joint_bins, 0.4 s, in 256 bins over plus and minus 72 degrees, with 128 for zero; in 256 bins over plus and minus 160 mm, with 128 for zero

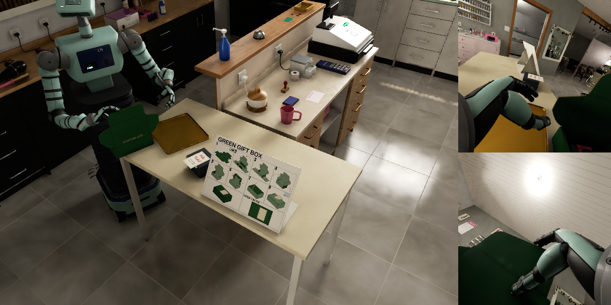R joints 18 14 -12 100 121 -29 -78, 526 -61 1114, 66 71 -27, 18 19 96, 81, tips 12 -11 103, 18 85 105, 3 89 105. L joints 3 21 5 126 60 -69 78, 461 209 1054, 37 -80 -47, -91 -42 -1, 43, tips 13 -12 105, 17 -68 105, 4 -68 105. Torso joints 342. Base. Camera 2054 -368 2113, -64 40 -65, 55 84 -2

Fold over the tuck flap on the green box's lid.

129 127 128 127 127 127 129 255 128 128 128 128 128 128 128 128 128 128 128 128 128 128 128 128 139 128 128 128 128 128 128 128 128 128 128 128 128 128
